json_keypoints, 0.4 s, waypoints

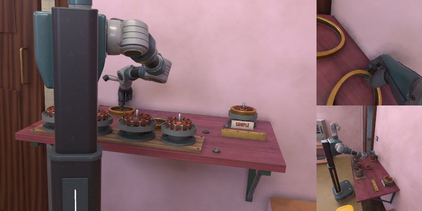R 742 -161 17, -1 0 -100, 100 0 -1, 5, tips 15 36 124, 24 56 125, 6 56 126, -10 40 64, -21 39 58. Base. Camera -1071 -97 478, 96 -14 -24, -13 -99 4
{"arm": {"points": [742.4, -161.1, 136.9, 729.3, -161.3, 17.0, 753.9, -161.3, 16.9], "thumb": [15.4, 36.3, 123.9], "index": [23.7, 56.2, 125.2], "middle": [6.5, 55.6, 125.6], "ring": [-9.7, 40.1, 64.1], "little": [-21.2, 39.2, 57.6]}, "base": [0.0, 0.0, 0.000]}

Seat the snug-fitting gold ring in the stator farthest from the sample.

{"arm": {"points": [766.1, -157.5, 167.4, 729.3, -157.5, 52.7, 748.8, -157.4, 48.2], "thumb": [17.3, 59.4, 114.7], "index": [22.0, 46.2, 120.6], "middle": [5.7, 43.8, 119.6], "ring": [-9.7, 40.0, 59.8], "little": [-20.2, 40.2, 54.8]}, "base": [-0.3, 0.2, -0.001]}
